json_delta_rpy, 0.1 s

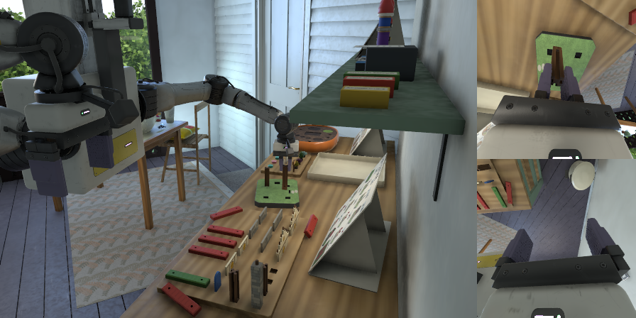R 312 -413 501, 0 0 -100, 0 -100 0, 94. L 466 525 171, -1 -1 -100, -99 -10 1, 19. Base. Camera 664 -821 690, -26 91 -34, 96 27 -2

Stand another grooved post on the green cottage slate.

{"left": {"position": {"x": -1.3, "y": 24.1, "z": -4.0}, "rotation": {"roll": 0.3, "pitch": -0.2, "yaw": 0.8}, "grip": 0.00}}
